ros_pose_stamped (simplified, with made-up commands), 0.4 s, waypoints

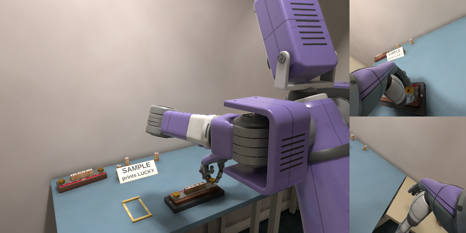R 450 -351 184, 0 0 -100, 100 0 0, 96, tips 15 -12 123, 21 106 124, 4 106 125, -13 107 122. L 405 34 60, 0 0 -100, -86 -52 0, 17, tips 15 -30 124, 24 -61 125, 6 -63 125, -10 -43 56. Base. Camera -280 579 561, 84 -47 -27, -49 -87 -1
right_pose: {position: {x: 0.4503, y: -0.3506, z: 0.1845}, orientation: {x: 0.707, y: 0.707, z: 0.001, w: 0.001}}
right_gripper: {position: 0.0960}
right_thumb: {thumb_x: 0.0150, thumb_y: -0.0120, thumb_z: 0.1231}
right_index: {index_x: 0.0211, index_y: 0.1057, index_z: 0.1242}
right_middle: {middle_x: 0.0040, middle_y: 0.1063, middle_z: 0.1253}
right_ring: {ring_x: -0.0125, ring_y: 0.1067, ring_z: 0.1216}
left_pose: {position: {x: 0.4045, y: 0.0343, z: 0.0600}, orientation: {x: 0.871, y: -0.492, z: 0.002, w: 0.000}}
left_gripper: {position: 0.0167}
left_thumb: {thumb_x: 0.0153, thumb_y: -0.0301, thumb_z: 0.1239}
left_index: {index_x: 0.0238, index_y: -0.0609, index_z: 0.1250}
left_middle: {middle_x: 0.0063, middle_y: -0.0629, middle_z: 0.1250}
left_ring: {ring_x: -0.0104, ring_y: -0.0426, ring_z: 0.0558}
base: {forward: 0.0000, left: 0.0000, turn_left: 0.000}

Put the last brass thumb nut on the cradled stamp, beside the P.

right_pose: {position: {x: 0.4504, y: -0.3506, z: 0.1849}, orientation: {x: 0.707, y: 0.707, z: 0.000, w: 0.000}}
left_pose: {position: {x: 0.4046, y: 0.0357, z: 0.0556}, orientation: {x: 0.871, y: -0.492, z: 0.001, w: -0.003}}
left_gripper: {position: 0.0022}
left_thumb: {thumb_x: 0.0170, thumb_y: -0.0494, thumb_z: 0.1175}
left_index: {index_x: 0.0227, index_y: -0.0522, index_z: 0.1220}
left_middle: {middle_x: 0.0055, middle_y: -0.0540, middle_z: 0.1214}
left_ring: {ring_x: -0.0106, ring_y: -0.0419, ring_z: 0.0566}
base: {forward: 0.0003, left: 0.0000, turn_left: 0.000}
